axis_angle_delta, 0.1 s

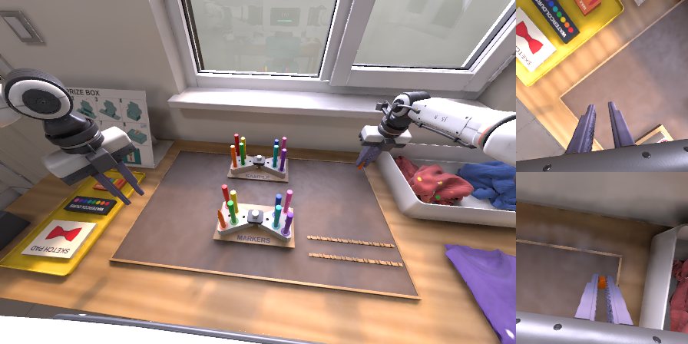R 667 -350 63, 17 0 -99, -1 -100 0, 15. L 380 360 159, 0 0 -100, 87 -50 0, 25. Base. Camera 149 8 528, 68 6 -73, 9 -100 0

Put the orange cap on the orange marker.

right position: -0.5 0.9 4.6; rotation: 0.00 -0.06 1.00 1.3; gripper: 0.7
left position: 0.0 0.0 0.0
base: 0.0 0.0 0.0
